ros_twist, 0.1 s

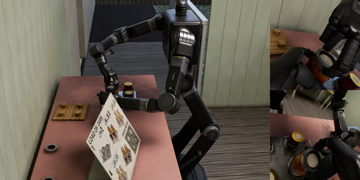R 389 60 132, 0 0 -100, -65 76 0, 65, tips 15 7 124, 24 87 126, 6 87 125, -10 43 56, -22 42 51. L 391 69 77, -36 -84 -41, -92 39 0, 94, tips 15 8 124, 23 -101 125, 6 -101 125, -10 -40 66, -21 -39 60. Base. Camera 354 1930 1026, -5 -90 -44, -100 5 1

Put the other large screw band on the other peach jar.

right_twist: {linear: {x: 0.000, y: 0.000, z: 0.000}, angular: {x: 0.00, y: 0.00, z: 0.00}}
right_gripper: {position: 0.050}
right_thumb: {thumb_x: 0.000, thumb_y: 0.000, thumb_z: 0.000}
right_index: {index_x: 0.000, index_y: 0.000, index_z: 0.000}
right_middle: {middle_x: 0.000, middle_y: 0.000, middle_z: 0.000}
right_ring: {ring_x: 0.000, ring_y: 0.000, ring_z: 0.000}
right_little: {little_x: 0.000, little_y: 0.000, little_z: 0.000}
left_twist: {linear: {x: 0.000, y: 0.000, z: 0.000}, angular: {x: 0.00, y: 0.00, z: 0.00}}
left_gripper: {position: 0.087}
left_thumb: {thumb_x: 0.000, thumb_y: -0.040, thumb_z: 0.000}
left_index: {index_x: 0.000, index_y: 0.045, index_z: 0.000}
left_middle: {middle_x: 0.000, middle_y: 0.040, middle_z: 0.000}
left_ring: {ring_x: 0.000, ring_y: 0.000, ring_z: 0.000}
left_little: {little_x: 0.000, little_y: 0.000, little_z: 0.000}
cmd_vel: {linear: {x: 0.000, y: 0.000}, angular: {z: 0.00}}
